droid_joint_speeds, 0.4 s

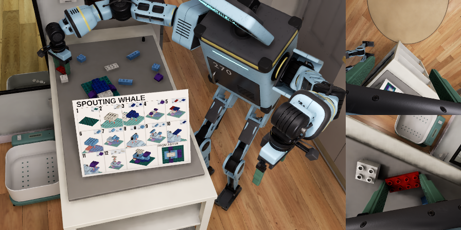R joints -52 113 53 48 111 -75 -25, 473 -694 29, -1 0 -100, 2 -100 0, 62. L joints 151 34 -106 44 107 -114 -86, 583 396 380, 0 0 -100, 100 -10 0, 110. Torso joints 414. Base. Camera 1285 542 1296, -55 -39 -74, -63 77 6

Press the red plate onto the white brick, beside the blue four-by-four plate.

[0.25, -0.08, 0.03, 0.18, -0.17, -0.19, 0.02, 0.52, 0.00, 0.00, 0.00, 0.00, 0.00, 0.00, 0.00, 0.00, -0.001, 0.000, 0.000, 0.000]
